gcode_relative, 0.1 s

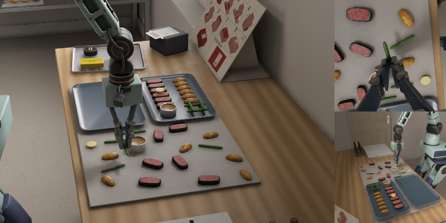R 403 89 79, 1 0 -100, -99 -17 -1, 8. Base. Camera 410 -1186 894, 7 87 -50, 100 -8 0

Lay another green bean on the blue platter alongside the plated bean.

G91 G1 X-1.3 Y22.8 Z-0.2 A0.0 B0.0 C0.0 S5.8
